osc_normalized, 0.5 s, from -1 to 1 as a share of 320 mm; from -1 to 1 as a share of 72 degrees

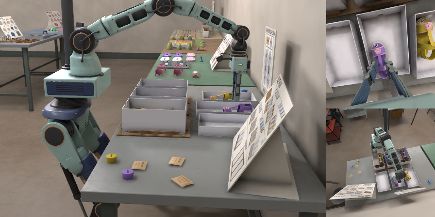R 683 88 95, 0 0 -100, -9 100 0, 28. Base. Camera 489 -1553 524, -8 95 -29, 100 8 0

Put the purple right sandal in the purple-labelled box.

[0.000, 0.000, -0.109, 0.000, 0.000, 0.000, 0.60, 0.000, 0.000, 0.000]
